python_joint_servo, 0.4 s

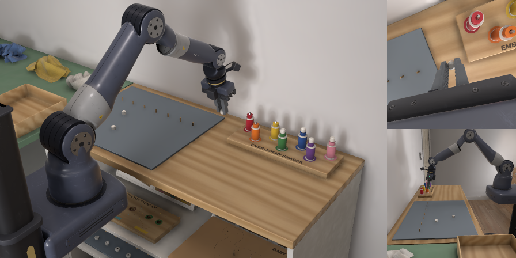R joints 7 57 62 1 47 -4, 681 -67 111, 24 -1 -97, -5 -100 0, 15. Torso joints 534. Base. Camera -700 -991 1009, 69 52 -51, 59 -80 -3
arm.servo_j([0.114, 0.989, 1.079, 0.021, 0.825, -0.075])
arm.gripper.move(0.015)
torso.move(0.534)
base.move(0.000, 0.000, 0.000)

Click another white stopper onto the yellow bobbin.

arm.servo_j([0.247, 1.107, 0.795, 0.003, 0.986, -0.037])
arm.gripper.move(0.000)
